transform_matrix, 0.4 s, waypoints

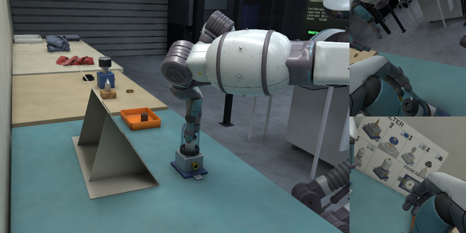R 734 -77 995, 1 0 -100, 99 17 1, 47, tips 22 25 153, 34 92 155, 9 91 155. L 774 187 929, 0 2 -100, 31 95 2, 59, tips 21 -18 153, 34 -98 155, 9 -98 155. Camera 966 1044 1293, -15 -93 -34, -99 15 4
right matrix: -0.170 0.985 0.007 0.734 0.985 0.170 -0.002 -0.077 -0.004 0.007 -1.000 0.995; gripper: 0.047; thumb: 0.022 0.025 0.153; index: 0.034 0.092 0.155; middle: 0.009 0.091 0.155
left matrix: -0.952 0.307 -0.004 0.774 0.307 0.952 0.021 0.187 0.010 0.018 -1.000 0.929; gripper: 0.059; thumb: 0.021 -0.018 0.153; index: 0.034 -0.098 0.155; middle: 0.009 -0.098 0.155

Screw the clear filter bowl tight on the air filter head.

right matrix: -0.170 0.985 0.007 0.733 0.985 0.170 -0.003 -0.078 -0.004 0.007 -1.000 0.995; thumb: 0.022 0.024 0.153
left matrix: -0.902 -0.432 0.003 0.772 -0.432 0.902 -0.006 0.185 0.000 -0.007 -1.000 0.931; thumb: 0.021 -0.017 0.153
